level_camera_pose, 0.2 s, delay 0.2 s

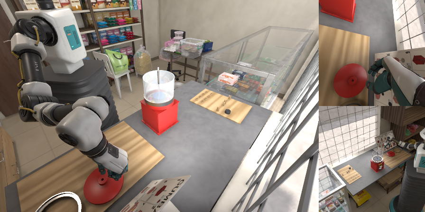R -176 456 245, -39 91 -10, 89 41 19, 21, tips 15 29 124, 23 65 125, 6 65 126, -10 40 66, -21 39 60. Base. Camera 584, -2 61 79, 100 3 0
R456614311461591490589541519021t500500500i500500500m500500500r500500500l500500500 B500500500

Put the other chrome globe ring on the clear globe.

R438624295460591492589541519020
